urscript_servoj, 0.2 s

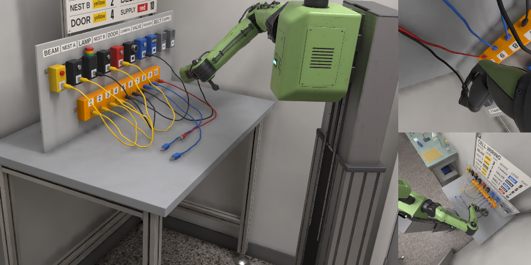R joints -43 85 112 -91 15, 283 -644 138, -36 -93 1, 80 -32 -50, 3, tips 17 34 106, 18 58 108, 7 45 62, -10 43 56. Torso joints 734. Base. Camera 460 1210 676, -10 -91 -40, -99 8 6
servoj([-0.7505, 1.4813, 1.9471, -1.5945, 0.2635])
rq_move(247)
set_thumb([0.017, 0.034, 0.106])
set_index([0.018, 0.058, 0.108])
set_middle([0.007, 0.045, 0.062])
set_ring([-0.010, 0.043, 0.056])
set_torso([0.734])
set_base([0.000, 0.000, 0.0000])

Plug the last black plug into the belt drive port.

servoj([-0.6604, 1.4608, 2.1568, -1.7580, 0.1089])
rq_move(255)
set_thumb([0.020, 0.054, 0.095])
set_index([0.023, 0.040, 0.096])
set_torso([0.731])
set_base([0.000, 0.000, -0.0003])
